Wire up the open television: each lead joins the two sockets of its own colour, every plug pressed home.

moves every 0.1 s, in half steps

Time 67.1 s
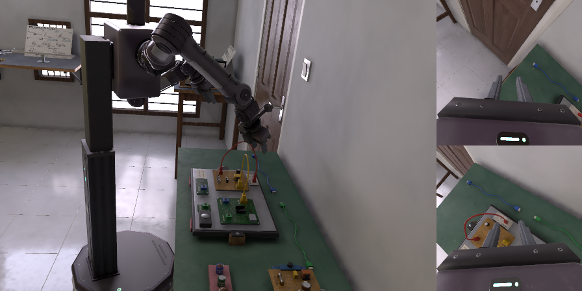C524 R554640568536582545572506431038e472537514 L507633683552582525564483425030e411639701

R526510603487456489500
R528510604493454491500
R527512608501452492500
R527512608507452492500
R527512606510450491500e559664536
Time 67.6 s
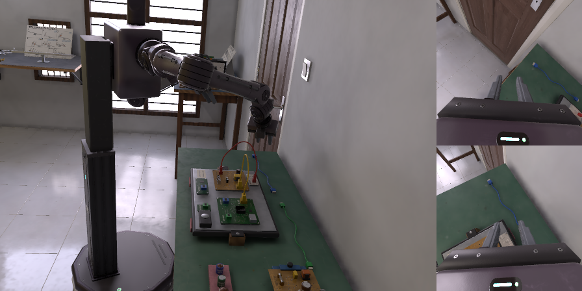C524 R563644597521581555595497469038e490566515 L507633683552582525564483425030e411638701

R525514607514450490500e561646560
R523514613517452489500
R515524610517456489500
R510528606519462490500
R502540599515472493500
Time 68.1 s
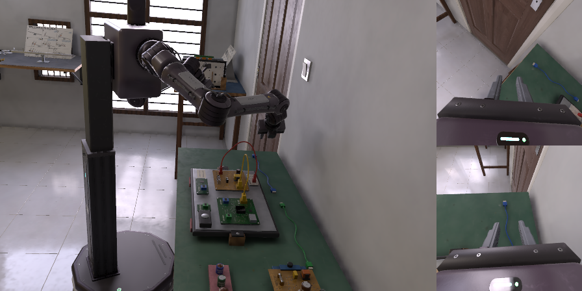C524 R568649624502571570599490507038e506594535 L507633683552582525564483425030e411639701

R495552590511480498500
R489562583506490502500
R486570578498500506500
R484574573495504507500
R482572568495506507500
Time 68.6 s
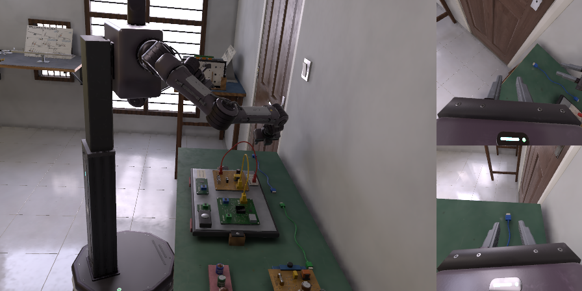C524 R567668649492567574598492518038e513604555 L507633683552582525564483425030e411639701

R486566557494506506500
R488554545494504506500e507510556
R491538531e508504541
R496524518e505502527
R495512507500502500500
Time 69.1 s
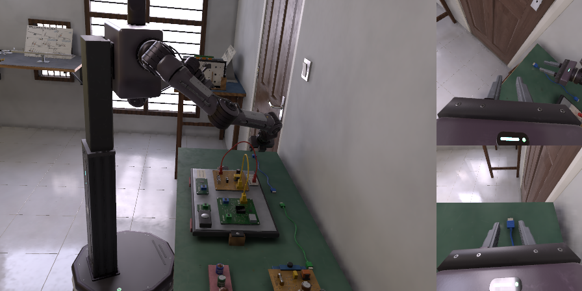C524 R564682660491569572599497515038e514608567 L507634683552582525564483425030e411639701

hold
hold
hold
R497500501
R499506504499500502500
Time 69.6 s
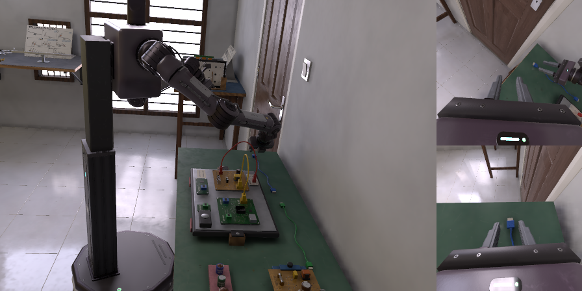C524 R564683660492569572599497514038e514608567 L507633683552582525564483425030e411639701

R498512506
R498522510499500502500
R500528513501500503500e510494542
R499528515501500503500e509492539
R498522510e505496534
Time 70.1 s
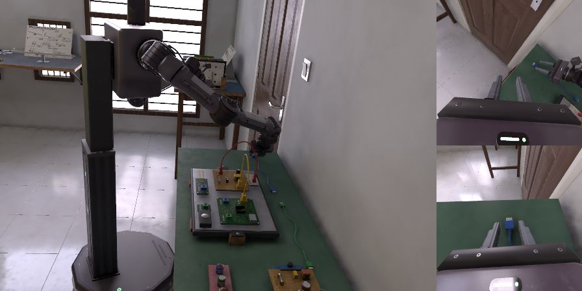C524 R565689663490569572599499515038e516608575 L507633683552582525564483425030e411638701

R495514507e504498525
R494508504e502496518
R497504503e502498513
hold
R496498499
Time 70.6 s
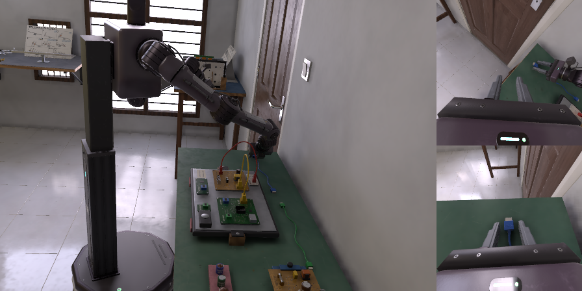C524 R565692665490569572599499514038e516608577 L507634683552582525564483425030e411638701

R496498499500500500461
hold
hold
hold
hold
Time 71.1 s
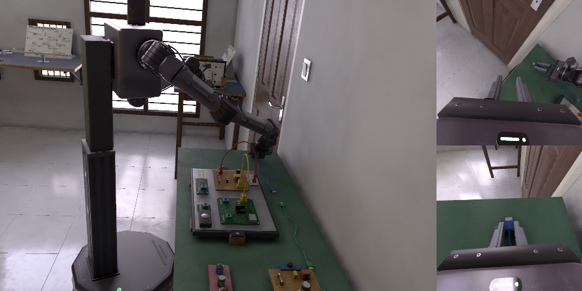C524 R565692664490569572599499514019e516608577 L507633683552582525564483425030e411638701

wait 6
R496496501
hold
hold
hold
R494490498
R492482493499500502500
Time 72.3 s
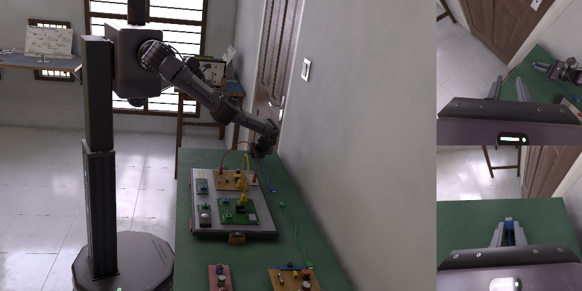C524 R564691664490569572599499514018e516607576 L507633683552582525564483425030e411638701

R488470481501498504500
R486460467502498507500
R487448453502502513500
R491438442498508516500
R501428434493514519500
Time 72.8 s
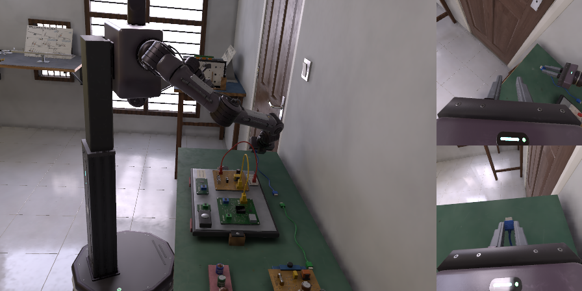C524 R563680654485568572599508512018e516604562 L507633683552582525564483425030e411638701

R508422433490520522500
R516418433487524523500
R519418435485528524500
R524422434485530522500
R528430429484532520500
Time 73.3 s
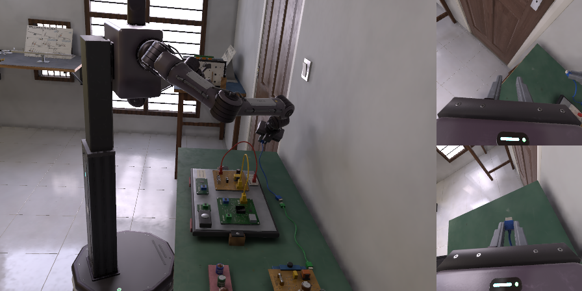C524 R568658635488573567595529486018e515594548 L507633683552582525564483425030e411638701

R534444423482536519500
R544456420483540517500
R550470414482544515500e500468483
R552480408483546513500e498470482
R545486406485550512500e492476476
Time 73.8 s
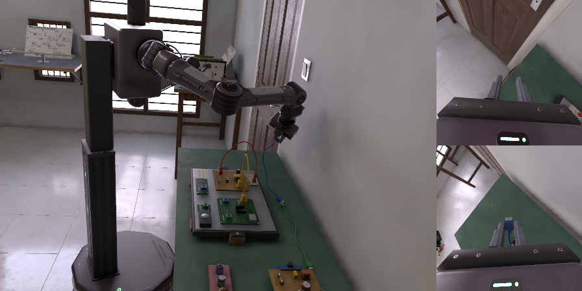C524 R579648615498581558578537450018e514585541 L507633683552582525564483425030e411638701

R536490402484554513500e487474472
R520492399486556514500e481472463
R509494395488560515500e473478458
R498496393492564516500e465482455
R492496393494566517500e462484458
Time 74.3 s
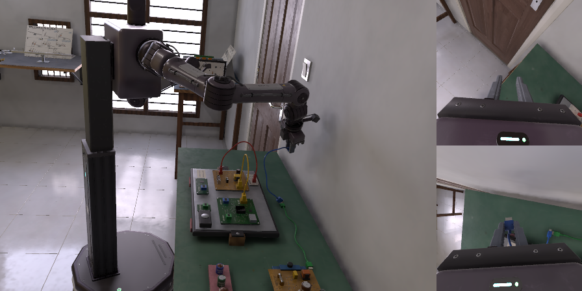C524 R587647583515589543529537412018e507578529 L507633683552582525564483425030e411639700

R488496391495566515500
R488496391497566514500
R490496392498568510500
R489496400500564506500
R493496438501540504500
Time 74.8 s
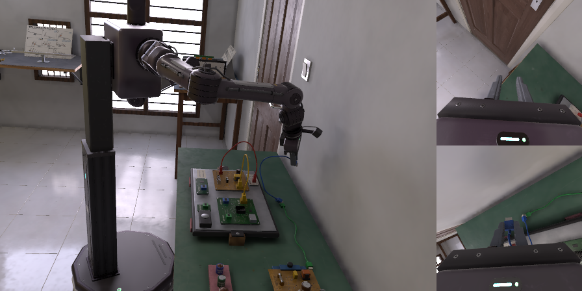C524 R585646554527592527467535412018e494570518 L507633683552582525564483425030e411638701

hold
R497500501
hold
hold
hold
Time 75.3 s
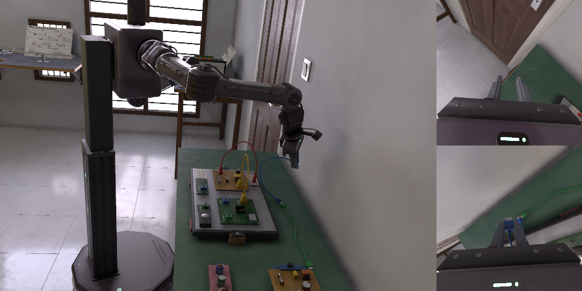C524 R585646551528593526462535414018e494570517 L507634683551582525564483425030e411638701

R494496453504530501500
R491496407508560503500
R490494388511570504500
R492494388514570503500
R494494389515570501500
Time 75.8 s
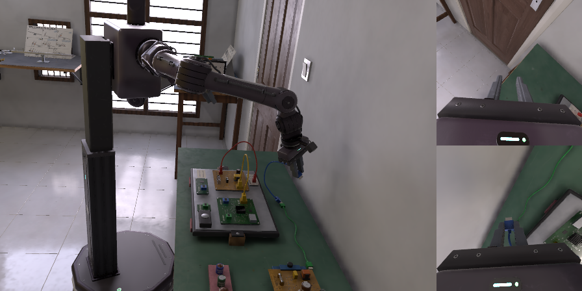C524 R584646528535592518426539446018e487562513 L507633682552582525564483425030e411638701

R495494392517570500500
R491494397520570499500
R484496405520568499500
R470496430522568497500
R454496458527568497500
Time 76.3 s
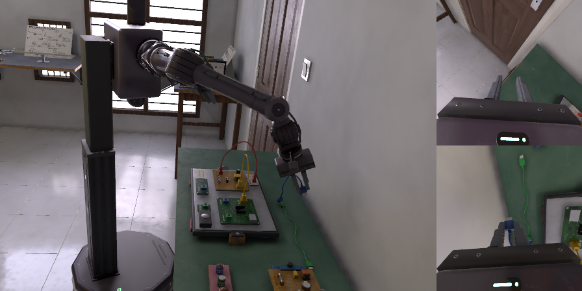C524 R582645504544590509410544503018e480556511 L507633683552582525564483425030e411638701

R433496491529568496500e437470486
R418498515531568496500e424476485
R407500532533568497500
R404504542536566496500
R405514544536562496500
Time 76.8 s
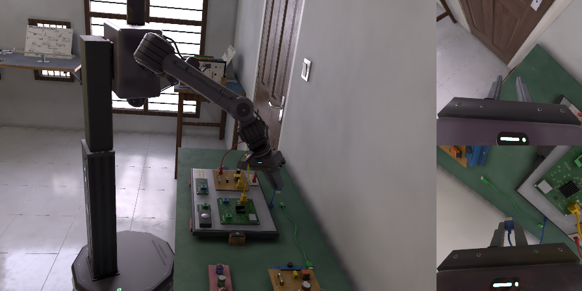C524 R559646506551586503440533572018e457548508 L507633683552582525564483425030e411638700

R409522546536558494500
R413532545534554493500
R418542545535548491500
R421550548533540491500
R428552552528534489500
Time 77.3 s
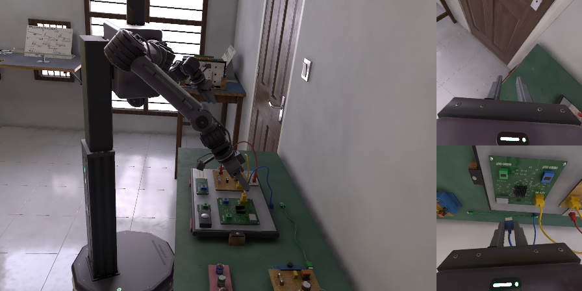C524 R536656518559581504484507598018e439549509 L507633683552582525564483425030e411638700

R439550557519524490500e487514500
R448546560512512490500e517506495
R461538556503500491500e537504492
R474530548496494492500e535514491
R485520535496494494500
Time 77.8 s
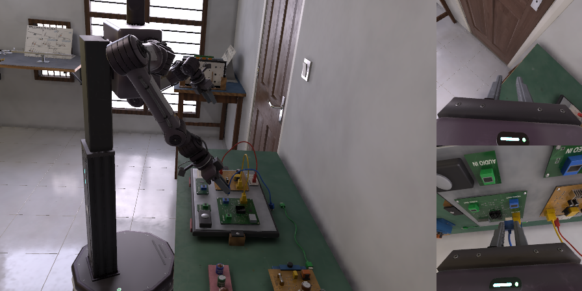C524 R524667532566575505494498600018e442552507 L507633683552582525564483425030e411639700

R493512519497496497500
R495504509
R497500503
hold
hold
